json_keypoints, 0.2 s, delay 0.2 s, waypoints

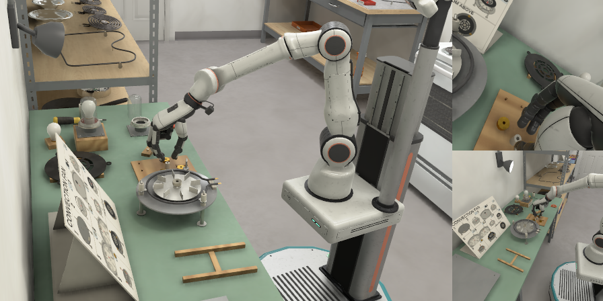R 559 -273 62, 0 2 -100, 95 -30 -1, 21, tips 21 45 176, 33 88 178, 9 87 178, -14 57 94, -30 56 85. Base. Camera 1146 1112 919, -44 -76 -48, -88 47 8
{"arm": {"points": [559.5, -275.2, 182.1, 539.6, -266.4, 62.3, 578.6, -278.7, 61.9], "thumb": [20.9, 45.3, 176.3], "index": [33.3, 87.6, 178.3], "middle": [9.3, 87.4, 178.2], "ring": [-14.3, 57.2, 93.6], "little": [-30.1, 55.6, 84.7]}, "base": [0.0, 0.0, 0.000]}

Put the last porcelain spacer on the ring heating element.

{"arm": {"points": [560.1, -273.4, 181.1, 539.6, -264.8, 61.3, 579.7, -277.4, 60.9], "index": [34.2, 87.0, 178.3], "ring": [-14.5, 57.3, 92.5], "little": [-30.0, 55.8, 84.7]}, "base": [0.0, 0.3, 0.000]}
